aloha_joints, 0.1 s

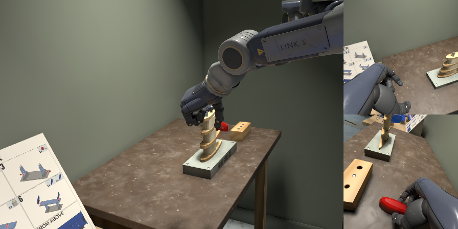R joints 77 63 -97 46 113 -82 -89, 377 -442 26, -26 17 -95, 54 84 0, 12, tips 15 26 124, 16 62 125, 7 44 70, -10 41 62, -21 39 56. L joints 98 96 -102 131 99 -34 21, 343 200 258, -10 -42 -90, -97 23 0, 23, tips 15 -20 124, 15 -73 126, 6 -43 74, -9 -40 66, -21 -39 59. Torso joints 647. Base. Camera 242 918 509, 24 -92 -30, -97 -23 -6
[1.711, 1.679, -1.773, 2.292, 1.736, -0.598, 0.363, 0.24, 0.015, -0.020, 0.124, 0.015, -0.073, 0.126, 0.006, -0.043, 0.074, -0.009, -0.040, 0.066, -0.021, -0.039, 0.059, 1.341, 1.095, -1.688, 0.798, 1.977, -1.433, -1.545, 0.12, 0.015, 0.026, 0.124, 0.016, 0.062, 0.125, 0.007, 0.044, 0.070, -0.010, 0.041, 0.062, -0.021, 0.039, 0.056, 0.647, 0.000, 0.000, 0.000]

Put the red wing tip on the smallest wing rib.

[1.710, 1.679, -1.773, 2.291, 1.736, -0.598, 0.364, 0.24, 0.015, -0.019, 0.124, 0.016, -0.073, 0.126, 0.006, -0.043, 0.074, -0.009, -0.040, 0.066, -0.021, -0.039, 0.059, 1.341, 1.095, -1.688, 0.798, 1.977, -1.433, -1.544, 0.00, 0.017, 0.045, 0.119, 0.018, 0.046, 0.120, 0.007, 0.044, 0.068, -0.010, 0.041, 0.061, -0.020, 0.038, 0.054, 0.647, 0.000, 0.000, 0.000]
